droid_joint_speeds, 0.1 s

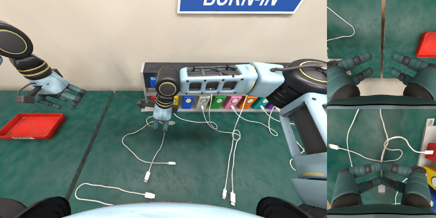R joints 101 22 -96 109 99 -77 88, 384 17 114, 0 13 -99, 100 -4 0, 0, tips 19 -5 108, 19 5 108, -19 5 109, -19 -5 109. L joints 134 77 -116 113 106 -102 -54, 400 347 211, 0 0 -100, -1 100 0, 34, tips 19 25 110, 19 -25 109, -19 -25 109, -19 25 110. Torso joints 622. Base. Head 0 50. Camera 130 1 517, 64 0 -77, 0 -100 0

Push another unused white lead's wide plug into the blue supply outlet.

[0.00, -0.15, 0.21, -0.45, 0.25, -0.34, -1.58, 1.00, 0.000, 0.000, 0.000, 0.000, 0.000, 0.000, 0.000, 0.000, 0.000, 0.000, 0.000, 0.000, 0.00, 0.00, 0.00, 0.00, 0.01, -0.01, 0.00, 0.70, 0.000, 0.000, 0.000, 0.000, 0.000, 0.000, 0.000, 0.000, 0.000, 0.000, 0.000, 0.000, -0.003, 0.000, 0.000, 0.00, 0.00, 0.00]
